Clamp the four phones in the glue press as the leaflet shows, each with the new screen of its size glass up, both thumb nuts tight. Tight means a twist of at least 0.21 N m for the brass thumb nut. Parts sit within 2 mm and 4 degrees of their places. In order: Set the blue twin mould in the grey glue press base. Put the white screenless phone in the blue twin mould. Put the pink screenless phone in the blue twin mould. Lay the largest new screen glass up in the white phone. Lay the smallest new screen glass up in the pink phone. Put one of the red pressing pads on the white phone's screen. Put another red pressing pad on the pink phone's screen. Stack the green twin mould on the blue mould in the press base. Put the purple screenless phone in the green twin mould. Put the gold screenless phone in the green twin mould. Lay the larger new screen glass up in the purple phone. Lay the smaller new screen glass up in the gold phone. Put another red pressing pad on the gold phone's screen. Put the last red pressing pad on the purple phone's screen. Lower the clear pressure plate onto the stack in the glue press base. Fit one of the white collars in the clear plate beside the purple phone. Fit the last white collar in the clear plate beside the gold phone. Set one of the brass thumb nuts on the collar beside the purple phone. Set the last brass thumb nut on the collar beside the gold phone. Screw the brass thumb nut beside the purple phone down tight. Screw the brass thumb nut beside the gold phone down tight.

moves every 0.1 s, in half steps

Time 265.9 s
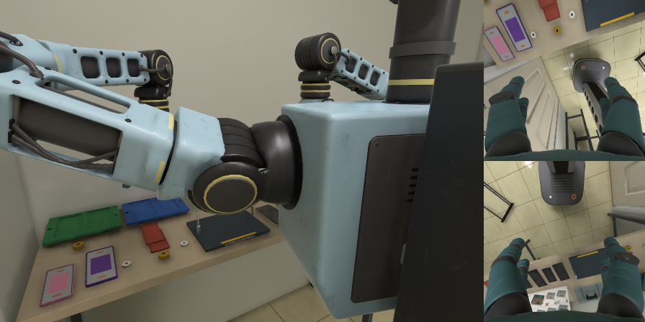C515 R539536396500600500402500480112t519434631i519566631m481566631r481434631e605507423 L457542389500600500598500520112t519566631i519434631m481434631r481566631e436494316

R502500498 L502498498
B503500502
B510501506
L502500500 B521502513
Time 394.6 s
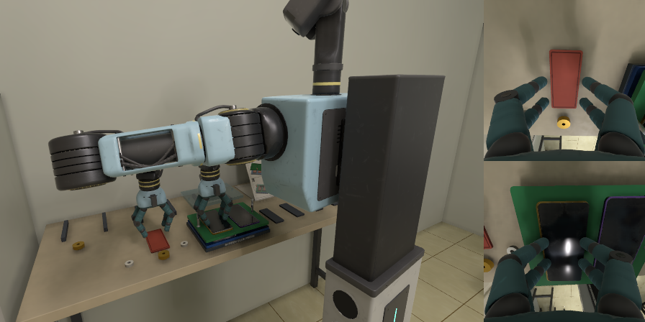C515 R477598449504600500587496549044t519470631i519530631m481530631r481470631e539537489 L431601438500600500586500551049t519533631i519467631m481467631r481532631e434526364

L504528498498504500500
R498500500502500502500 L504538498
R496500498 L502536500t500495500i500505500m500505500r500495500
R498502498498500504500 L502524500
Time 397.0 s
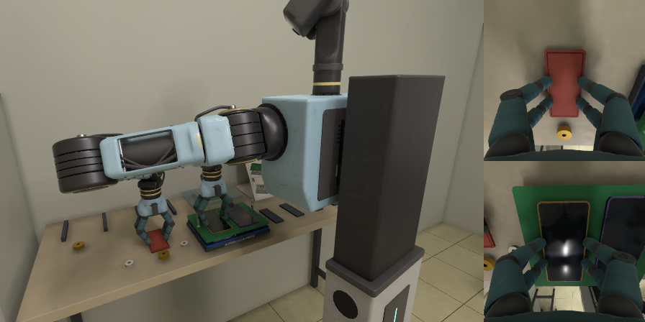C515 R476598449500600500587500549053t519466631i519535631m481534631r481464631e540537491 L432608438500600500587500550036t519526631i519474631m481474631r481526631e433528366

R502496500r500501500 L504498500
R502492500 L510480500
R504486502 L520456505
R518468510 L542430511
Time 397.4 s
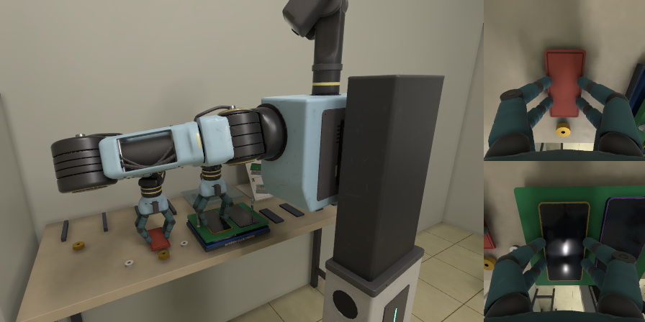C515 R476598449500600500587500549053t519465631i519535631m481534631r481464631e540537491 L433605438500600500587500550036t519526631i519474631m481474631r481526631e433528365

R535448525m500499500 L566416516
R561442546t500504500i500494500m500494500r500506500 L585412522
R580446564t500501500i500499500m500499500r500501500 L595414524
R596454577500498498500t500504499i500494499m500494499r500506499 L603418527
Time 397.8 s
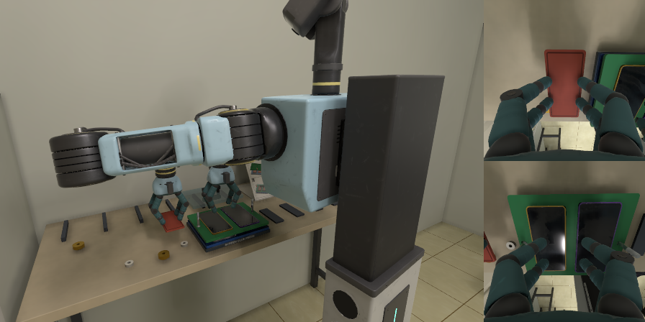C515 R485589456499600500587501549048t519467631i519532631m481532631r481467631e548533500 L445591441499600500587500550036t519526631i519474631m481474631r481526631e433525367

R604460583t500499500i500501500m500501500r500499500 L605422527
R606464583t500499500r500499500 L611428527e490486568
R608466581500498498500 L611442529e492484580
R608470581r500499500 L605486527
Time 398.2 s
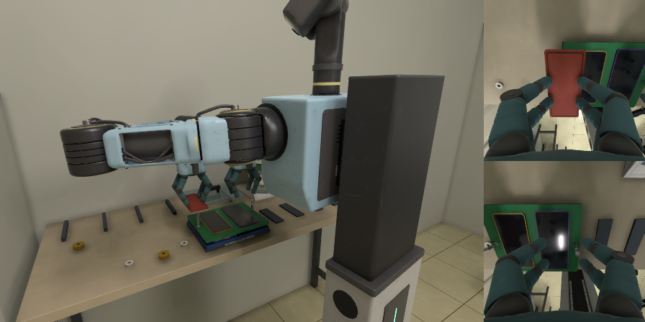C515 R502582470499600500587501550049t519467631i519532631m481532631r481467631e566530514 L463578446499600500587501550036t519526631i519474631m481474631r481526631e431523377

R610474581m500501500 L593530522
R610480579500498496500 L564558516
R612486577 L536562507
R614496575 L514542500
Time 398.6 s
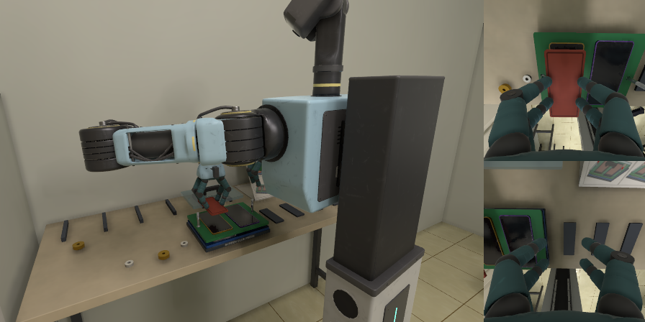C515 R521578484499600500586501551050t519467631i519533631m481533631r481467631e589528520 L476585450499600499587501550036t519526631i519474631m481474631r481526631e432526388

R616502575
R616512573500498498500
R616516571
R618522569 L500500498
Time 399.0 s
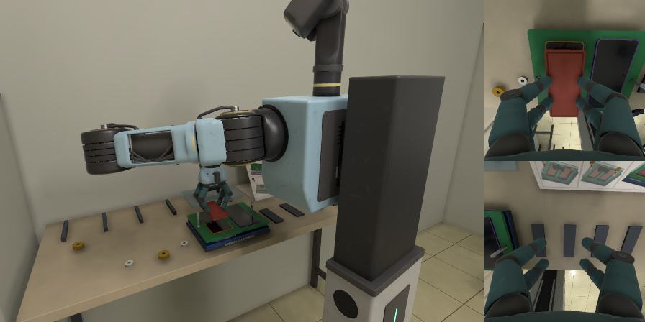C515 R541579497499600499585501552050t519467631i519533631m481533631r481467631e615527517 L476588449500600499587500550036t519526631i519474631m481474631r481526631e432527388

R618524565
R620526563502498496500 L500500498
R620524561
R621524559502498498500
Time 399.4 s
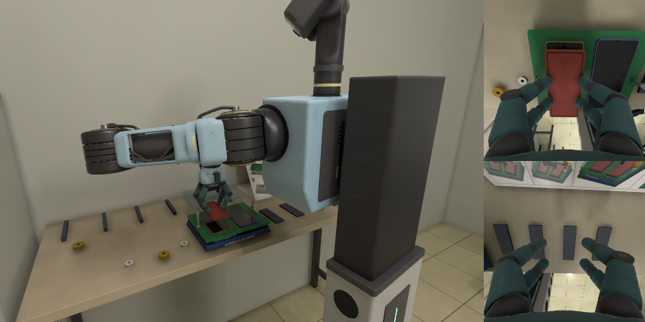C515 R559583507499600499585501553050t519467631i519533631m481533631r481467631e638524505 L476588449500600500587500550036t519526631i519474631m481474631r481526631e432527388

R621524557
R623524553
R623524551
R623522549500498498500
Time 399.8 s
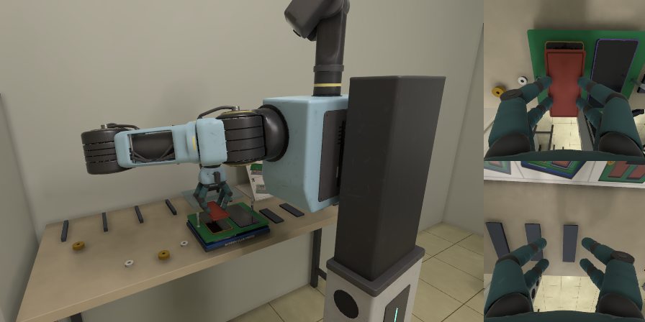C515 R582588518499600499585501553050t519467631i519533631m481533631r481467631e652518489 L476588449500600500587500550036t519526631i519474631m481474631r481526631e432527388

R625524547e538480429
R625522545
R625524543502498498500
R625522543
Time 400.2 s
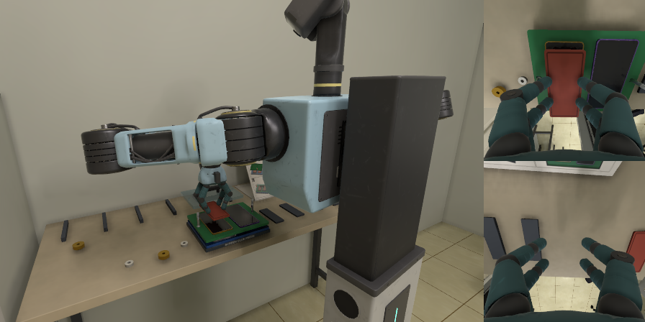C515 R604593526499600499584501554050t519467631i519533631m481533631r481467631e658514477 L476588449500600499587500550036t519526631i519474631m481474631r481526631e432527388

R625524541e513488462
R625522541e509498474
R625522539500498500500e507498480
R625522537e504502488
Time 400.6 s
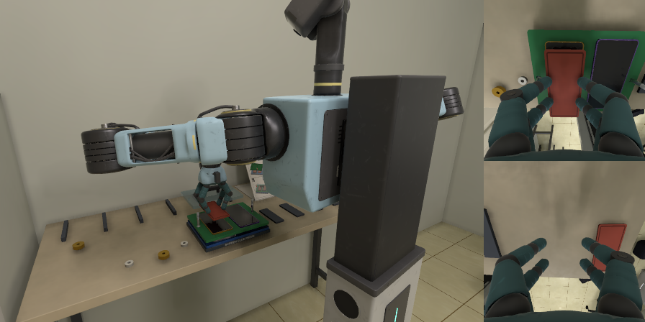C515 R626597534499600499584501555050t519467631i519533631m481533631r481467631e660513472 L476588450500600500587500550036t519526631i519474631m481474631r481526631e432527388

R621522535502498498500e502504494
R603518531
R579514522
R548508513
